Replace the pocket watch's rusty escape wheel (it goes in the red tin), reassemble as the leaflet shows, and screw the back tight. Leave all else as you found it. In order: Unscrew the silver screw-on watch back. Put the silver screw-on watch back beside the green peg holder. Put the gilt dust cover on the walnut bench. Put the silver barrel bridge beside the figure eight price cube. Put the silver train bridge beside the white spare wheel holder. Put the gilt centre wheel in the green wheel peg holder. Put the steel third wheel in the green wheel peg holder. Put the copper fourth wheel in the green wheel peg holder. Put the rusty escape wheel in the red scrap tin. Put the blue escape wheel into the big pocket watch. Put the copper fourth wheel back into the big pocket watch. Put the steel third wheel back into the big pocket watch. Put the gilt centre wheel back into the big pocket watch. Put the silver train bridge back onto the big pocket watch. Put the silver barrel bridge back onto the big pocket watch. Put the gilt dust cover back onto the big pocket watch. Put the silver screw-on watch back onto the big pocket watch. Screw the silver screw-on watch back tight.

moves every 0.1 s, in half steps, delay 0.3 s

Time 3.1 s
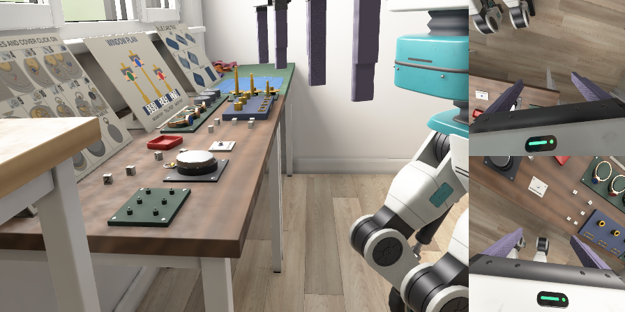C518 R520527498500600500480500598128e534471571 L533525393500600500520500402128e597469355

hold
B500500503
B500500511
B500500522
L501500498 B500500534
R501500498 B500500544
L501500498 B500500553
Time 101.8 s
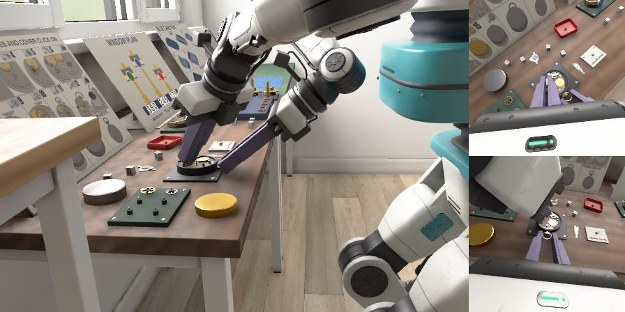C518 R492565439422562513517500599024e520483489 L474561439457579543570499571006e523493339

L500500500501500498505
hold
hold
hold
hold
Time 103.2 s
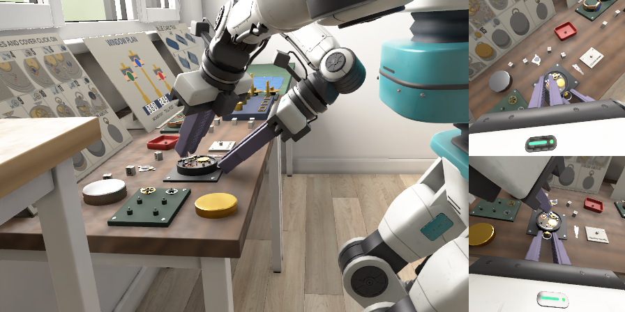C518 R492565439422562513517500599024e520483489 L474555437458579544571499570011e524491337

L489506423502512504500
L493520442501510503500
L496530466
L498528484500502500500
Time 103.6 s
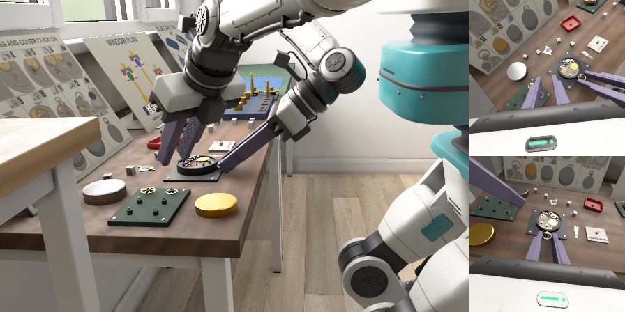C518 R492565439422562513517500599024e520483489 L471554418460577550578500563028e536487324

L501518496
hold
L499502502
hold
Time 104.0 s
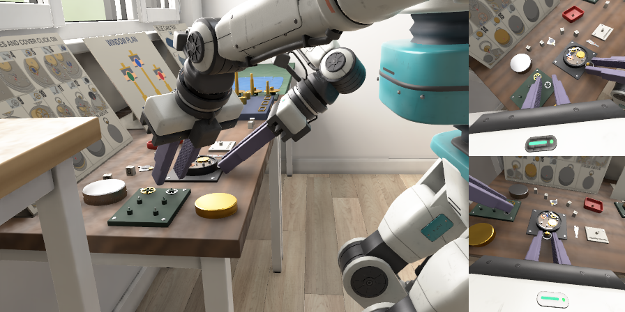C518 R492565439422562513517500599024e520483489 L470559412462577552580500560028e541488320

hold
hold
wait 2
L500508500500500500496
L498516499
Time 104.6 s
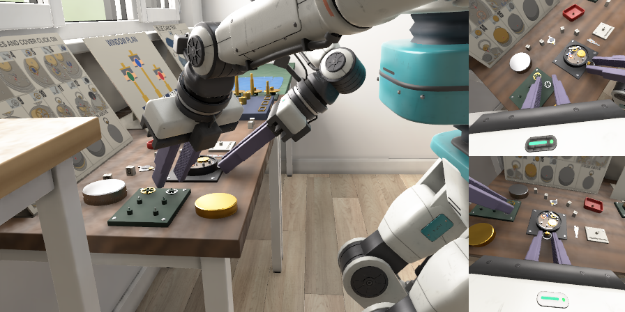C518 R492565439422562513517500599024e520483489 L470560412462577552580500560028e541488320

L498518499
L500512500
L502506501
L500502500
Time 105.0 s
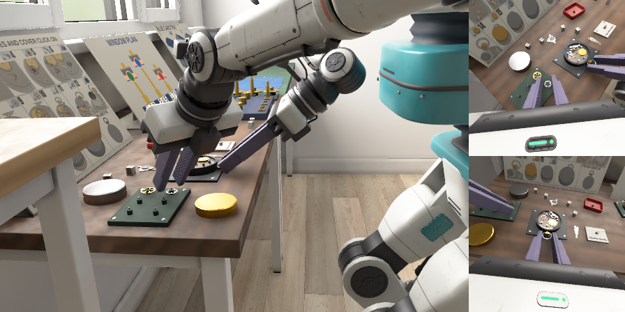C518 R492565439422562513517500599024e520483489 L470562412462577552580500560024e541489321

hold
hold
hold
hold
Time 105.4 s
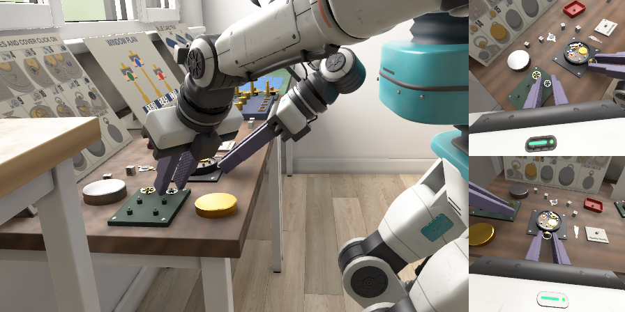C518 R492565439422562513517500599024e520483489 L470563412462577552580500560024e541490321

L500500500500500500492
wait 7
L500486500
L501472503
L503458509
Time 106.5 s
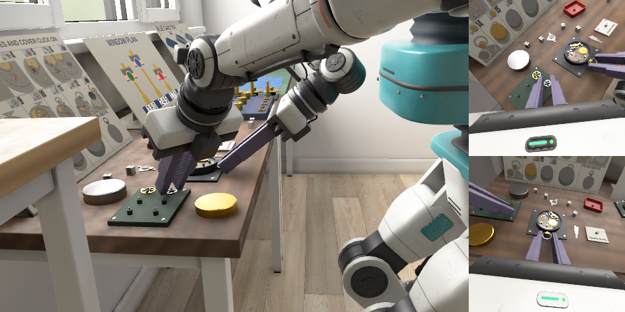C518 R492565439422562513517500599024e520483489 L470563412462577552580500560018e541490321

L506454523
L513466552499502497500e469484520
L521486579498502496500
L524496589496500495500
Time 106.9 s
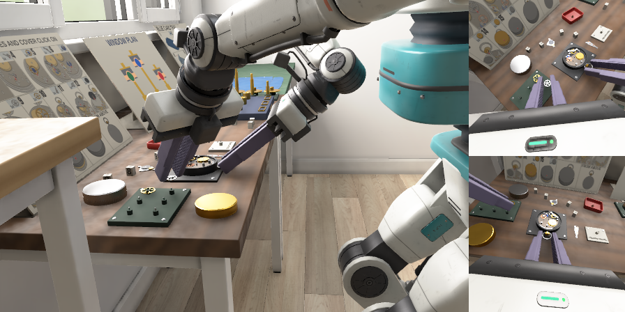C518 R492565439422562513517500599024e520483489 L470556413462577552580500560018e541488321

L524500586498500496500
L519510568
L514520548501500498500
L506522526
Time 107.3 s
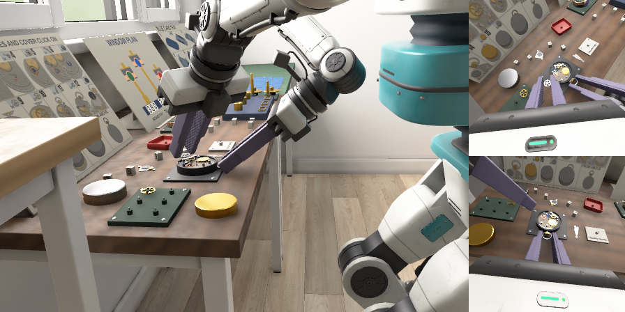C518 R492565439422562513517500599024e520484489 L474553428464578551581499559018e532486328

L503522509
L502512501500502500500
hold
L498500499
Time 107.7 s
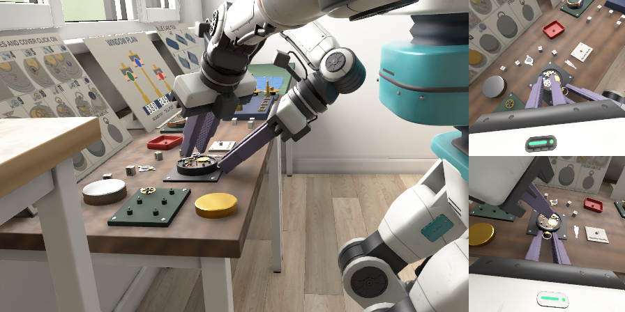C518 R492565439422562513517500599024e520484489 L478557439465579550581498559018e525489335

hold
hold
hold
hold
L501504498
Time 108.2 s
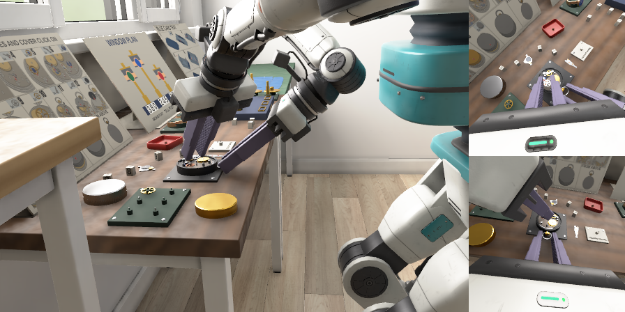C518 R492565439422562513517500599024e520484489 L478558439466579551581498559018e525490335

L501506498
L501508498
L500508500
L500508500
L500508500
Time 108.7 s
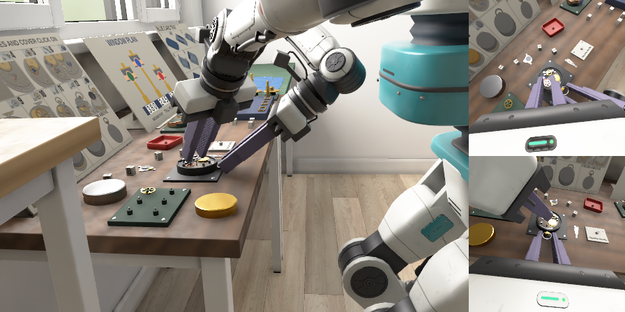C518 R492565439422562513517500599024e520484489 L478559439466579551581498559018e526491335

L500506500
hold
hold
L500500500500500500505
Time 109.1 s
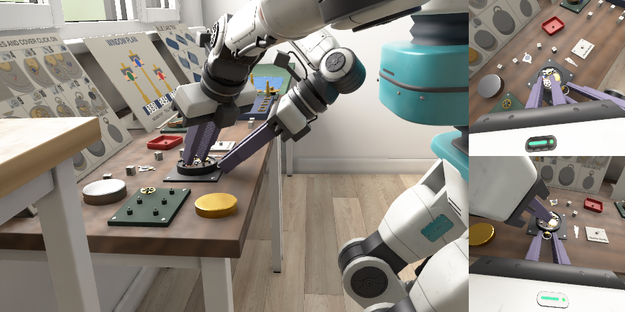C518 R492565439422562513517500599024e520484489 L478561439466579551581498559018e526491335

hold
hold
hold
hold
L500492500
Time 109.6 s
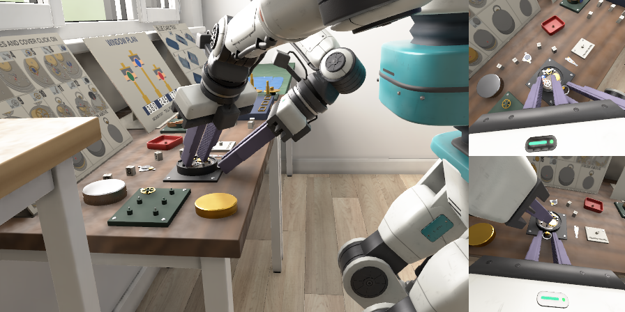C518 R492565439422562513517500599024e520484489 L478561439466579551581498559023e526492335

L500484500
L498472496
L492466487498498499509e503476495
L476474464498496499500e512476486
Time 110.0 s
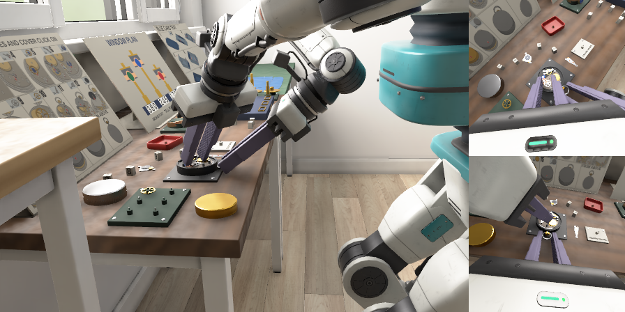C518 R492565439422562513517500599024e520484489 L478560439466579551581498559023e526491335

L459488443497494501500e518484481
L452498429496494499500e521488476
L448498426496494499500
L454500433496494499500
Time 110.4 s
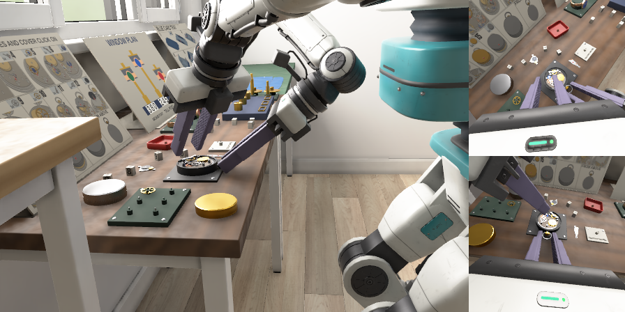C518 R492565439422562513517500599024e520483489 L474554433465580549580498560032e527487333

L460504441
L473518458498496499500
L484528474498496499500
L491526489
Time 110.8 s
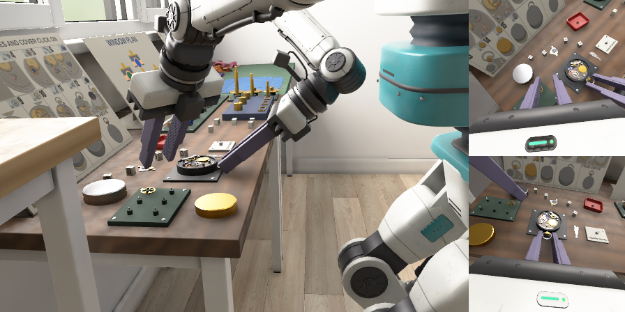C518 R492565439422562513517500599024e520484489 L463554419463581545577500564032e531485328

L497520498
L500510500
L500504500
hold
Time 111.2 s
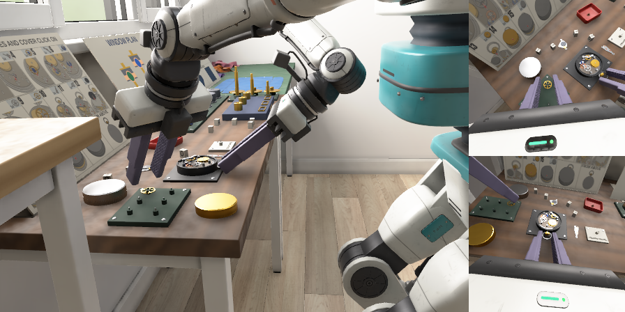C518 R492565439422562513517500599024e520484489 L460559414463582544576500565032e532487328

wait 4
L500506500500500500496
L500514500
L500516500
L500512500
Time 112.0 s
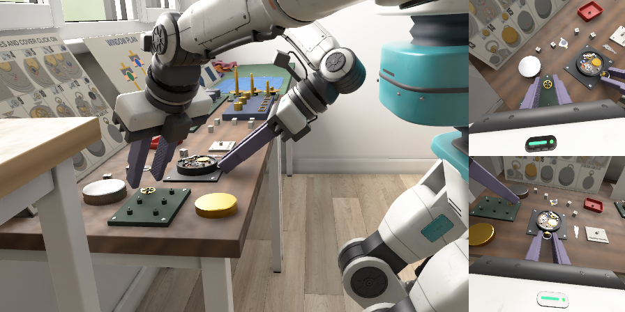C518 R492565439422562513517500599024e520484489 L460560414463582544576500565032e532488328

hold
hold
hold
hold
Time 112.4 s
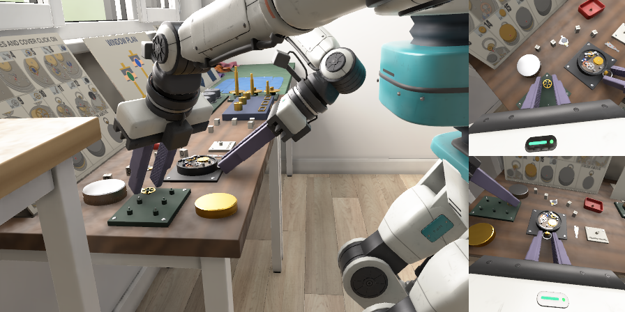C518 R492565439422562513517500599024e520484489 L460563414463582544576500565028e532489328

hold
L500500500500500500492
hold
hold
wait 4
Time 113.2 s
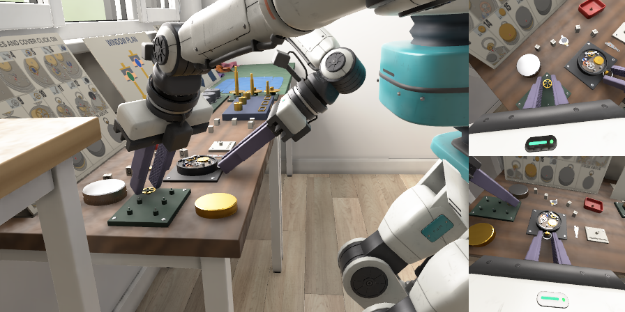C518 R492565439422562513517500599024e520484489 L460563414463582544576500565023e532489328

hold
L500486500
L502470501500502500500
L504458508498506499500
L509456518497512498500
L516468533495522497500e483478515
L524486543495528497500
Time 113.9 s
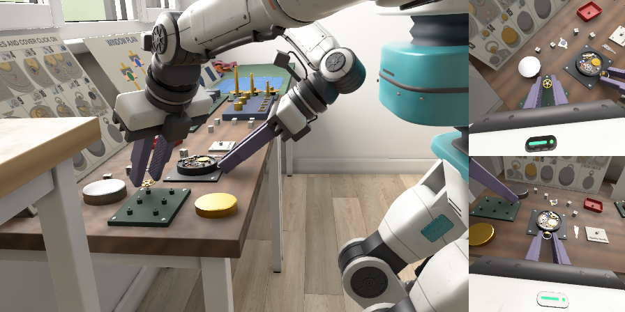C518 R492565439422562513517500599024e520484489 L460559414463582544577500564023e532488328

L527496545496532495500
L529500546498534496500
L526500547499532497500
L529502546501532496500
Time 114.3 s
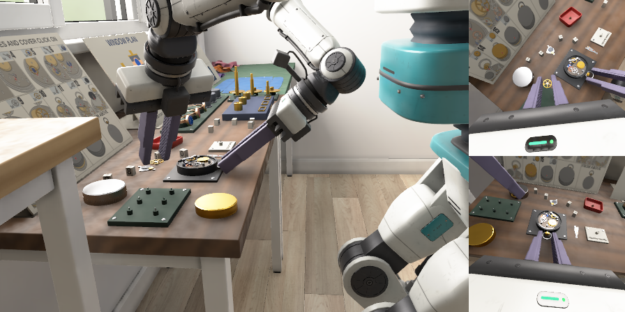C518 R492565439422562513517500599024e520483489 L465553421473584547587500550023e529484331

L527500545502532497500
L527500545502532497500
L526500544504532498500
L525500541504530501500
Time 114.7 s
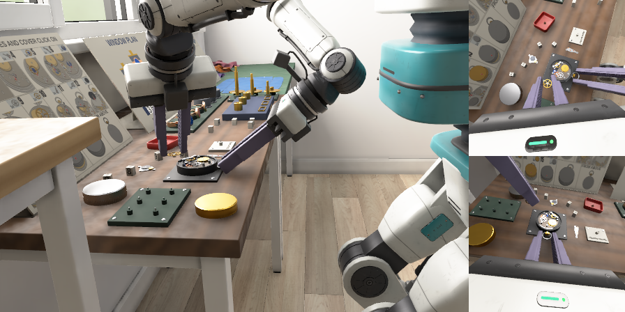C518 R492565439422562513517500599024e520483489 L471553431488585551596498527023e524486336

L522510535503526499500
L516518526503520499500
L509522516503510499500
L504522505
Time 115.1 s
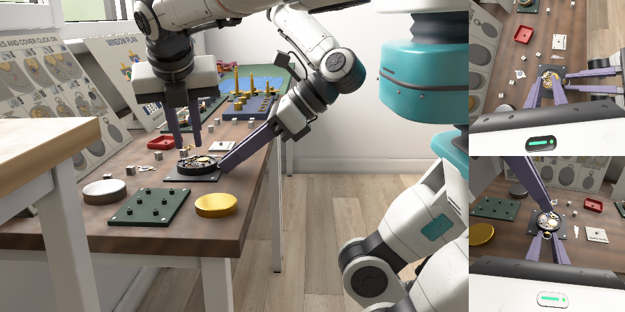C518 R492565439422562513517500599024e520483489 L477553440501584555600496504023e520488342

L502514501
L500504500500500500500
hold
hold
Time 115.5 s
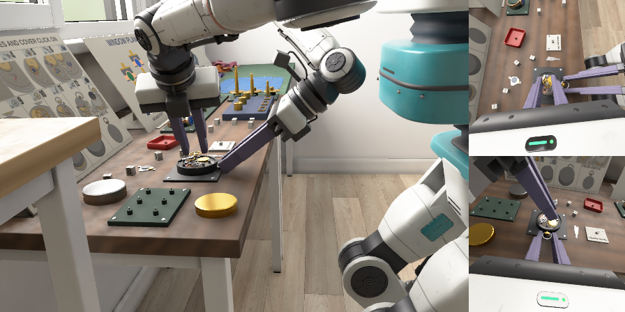C518 R492565439422562513517500599024e520483489 L479558443505583555600496497023e518491345

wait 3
L500504500
L500508500
L500508500
L500508500
L500508500
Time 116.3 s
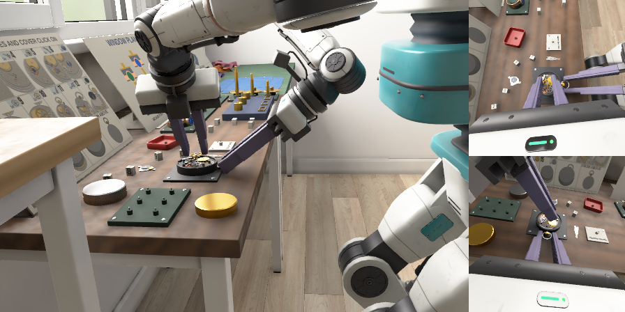C518 R492565439422562513517500599024e520483489 L479558443505583555600496497023e518492345

L500508500
hold
L500502500
hold
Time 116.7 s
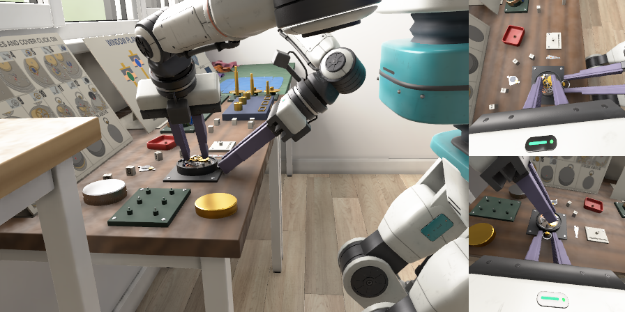C518 R492565439422562513517500599024e520483489 L479560443505583555600496497023e519493345

hold
L500500500500500500505
hold
hold
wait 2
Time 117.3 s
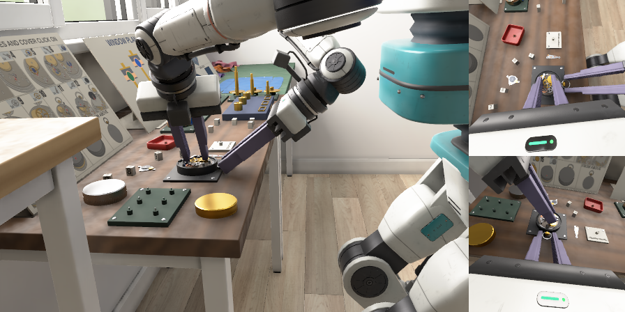C518 R492565439422562513517500599024e520483489 L479561443505583555600496497023e519493346

hold
L500496500
L500488500
L501480503497502501500
L502476508493502503500
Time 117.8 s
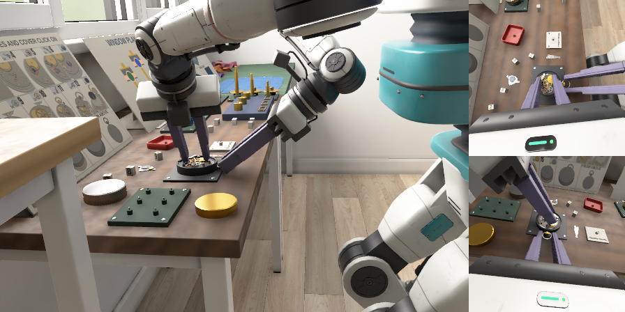C518 R492565439422562513517500599024e520483489 L479561443505583555600496497028e519493346

L507480519486504503528
L513490528473506504500
L514498536468506505500e462454574
L515500539465506505500
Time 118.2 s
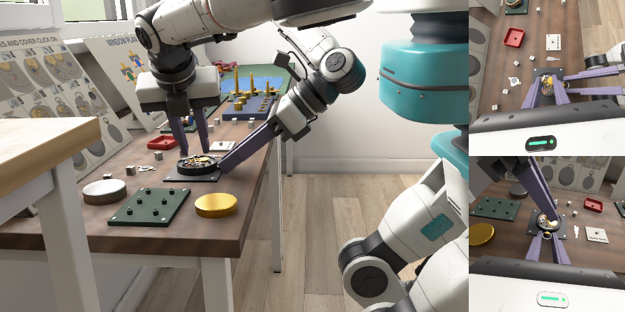C518 R492565439422562513517500599024e520483489 L479557444505584553600497496028e518491346

L516500537465508505500
L516502537465508505500
L513506535467508506500
L512512532471508504500
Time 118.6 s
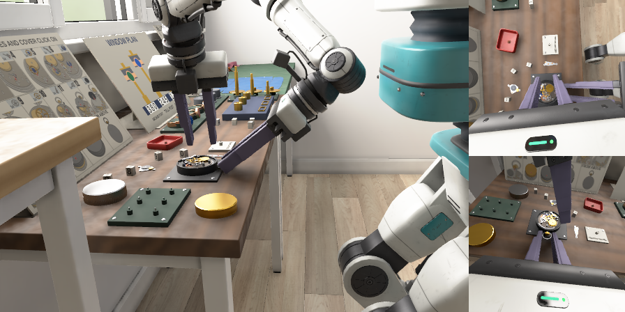C518 R492565439422562513517500599024e520483489 L482556451504594534600499492044e511482361

L511522527476506503500
L508532520482504502500
L507534512489502502500
L502528504
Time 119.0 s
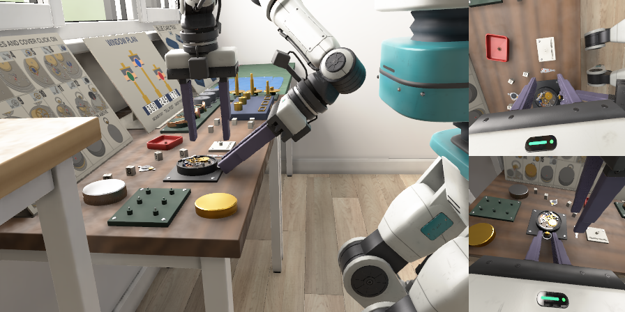C518 R492565439422562513517500599024e520483489 L485557459501600509599500486056e507477382

L500518500500500500500
hold
hold
hold
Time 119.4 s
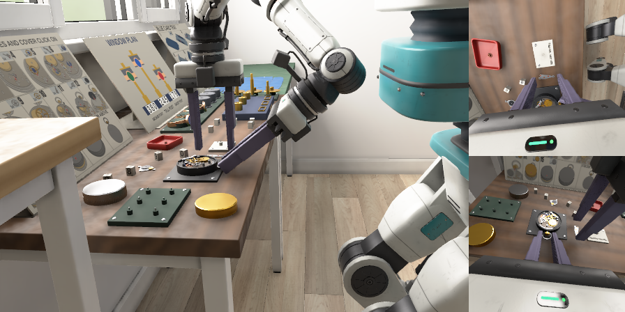C518 R492565439422562513517500599024e520483489 L487564462500600500599500484056e508479392

hold
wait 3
L500508500
L500516500
L500518500
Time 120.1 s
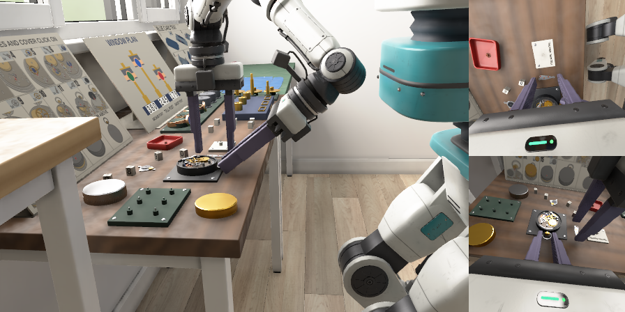C518 R492565439422562513517500599024e520483489 L487565462500600500599500484056e508480392

L500512500
L500506500
hold
hold
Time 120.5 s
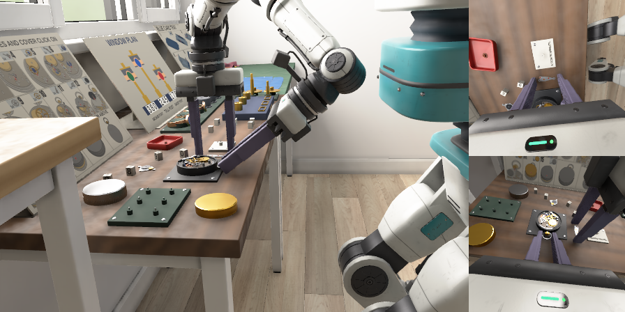C518 R492565439422562513517500599024e520483489 L487568462500600500599500484056e508481392

L500502500500500500482
hold
hold
hold
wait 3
